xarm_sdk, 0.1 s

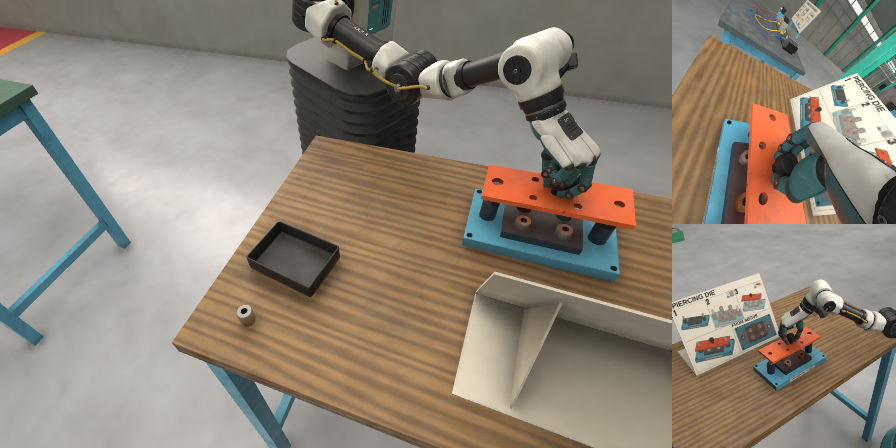R 754 -182 134, 4 -1 -100, 100 0 4, 15, tips 15 30 124, 25 61 126, 6 59 125, -10 43 56, -22 42 51. Base. Camera 938 -791 637, -56 38 -74, 63 78 -7
arm.set_servo_cartesian([754.5, -181.6, 134.0, 177.9, 0.9, 90.1])
arm.set_gripper_position(129)
arm.move_thumb(15.3, 30.2, 124.1)
arm.move_index(25.0, 60.5, 125.8)
arm.move_middle(6.0, 59.0, 125.0)
arm.move_ring(-9.7, 42.6, 56.0)
arm.move_little(-21.8, 41.6, 51.1)
base.move(0.0, 0.0, 0.0)

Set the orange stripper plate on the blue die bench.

arm.set_servo_cartesian([746.2, -186.7, 171.0, 177.4, 0.9, 91.6])
arm.set_gripper_position(1)
arm.move_thumb(17.1, 51.2, 117.0)
arm.move_index(22.0, 48.1, 121.3)
arm.move_middle(5.5, 51.1, 120.6)
arm.move_ring(-10.2, 42.1, 56.1)
arm.move_little(-21.4, 41.6, 51.1)
base.move(0.0, -0.1, 0.0)
